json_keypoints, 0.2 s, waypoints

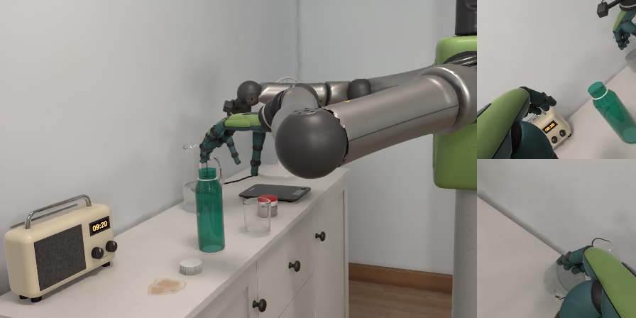R 741 -197 190, -1 0 -100, 100 -5 -1, 96, tips 15 -12 123, 21 106 124, 4 106 125, -13 107 122, -28 104 102. L 521 152 276, 44 -11 -89, -86 22 -46, 96, tips 15 12 123, 21 -106 124, 4 -106 125, -13 -107 122, -28 -104 102. Camera 18 1201 499, 42 -89 -19, -91 -42 -5
{"right": {"points": [742.6, -197.2, 309.8, 683.2, -194.7, 190.5, 799.1, -200.3, 189.1], "thumb": [14.9, -12.1, 123.0], "index": [21.1, 105.7, 124.2], "middle": [3.9, 106.3, 125.3], "ring": [-12.6, 106.7, 121.6], "little": [-28.2, 104.4, 102.2]}, "left": {"points": [467.7, 166.3, 382.8, 471.2, 165.5, 249.6, 570.9, 139.5, 302.9], "thumb": [15.0, 12.0, 123.1], "index": [21.1, -105.7, 124.2], "middle": [4.0, -106.2, 125.3], "ring": [-12.5, -106.9, 121.6], "little": [-28.2, -104.4, 102.2]}}

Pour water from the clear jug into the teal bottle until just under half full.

{"right": {"points": [740.1, -202.3, 279.8, 681.3, -197.2, 160.3, 796.8, -207.7, 159.3], "thumb": [14.9, -12.0, 123.1], "index": [21.1, 105.6, 124.3]}, "left": {"points": [467.8, 166.7, 383.5, 470.7, 166.6, 250.2, 570.7, 140.3, 302.9], "thumb": [15.0, 11.9, 123.1], "index": [21.1, -105.6, 124.2], "ring": [-12.6, -106.9, 121.5]}}
